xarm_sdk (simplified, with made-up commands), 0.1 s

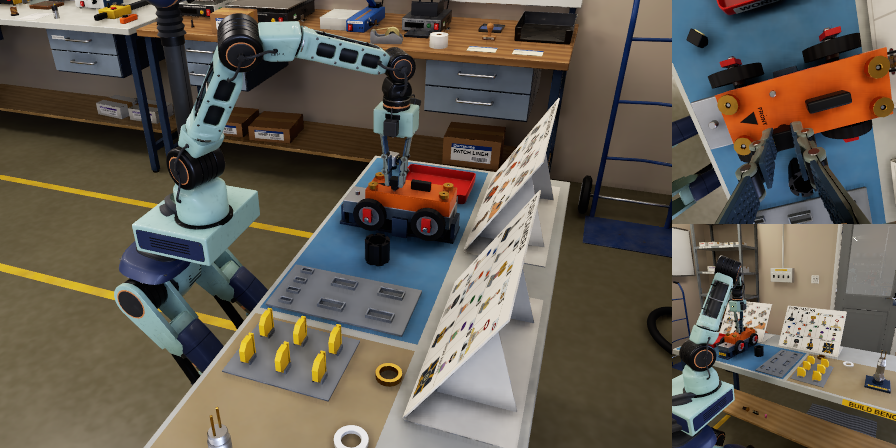R 488 170 154, 0 0 -100, 100 0 0, 21. Base. Camera 883 -1155 848, -33 79 -51, 93 37 -3
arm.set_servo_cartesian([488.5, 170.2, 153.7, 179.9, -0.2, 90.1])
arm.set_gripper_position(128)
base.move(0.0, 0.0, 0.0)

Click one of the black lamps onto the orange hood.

arm.set_servo_cartesian([488.6, 170.2, 143.0, 179.9, -0.2, 90.0])
arm.set_gripper_position(1)
base.move(0.1, 0.0, 0.0)
